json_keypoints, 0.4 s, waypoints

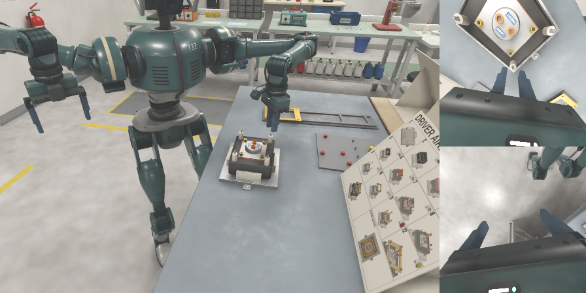R 250 -379 235, 0 0 -100, -18 98 0, 110. L 386 235 131, 1 0 -100, -99 17 -1, 25. Base. Camera 1041 -315 604, -73 39 -56, 46 89 1
{"right": {"points": [250.3, -379.2, 354.9, 261.6, -443.1, 234.9, 238.0, -315.3, 234.9]}, "left": {"points": [384.8, 234.8, 250.7, 364.0, 238.6, 130.5, 407.9, 231.0, 130.9]}, "base": [0.0, 0.0, 0.000]}

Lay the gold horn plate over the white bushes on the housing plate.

{"left": {"points": [376.9, 246.0, 250.9, 336.0, 251.7, 130.6, 419.8, 240.6, 131.2]}, "base": [-0.1, 0.2, 0.000]}
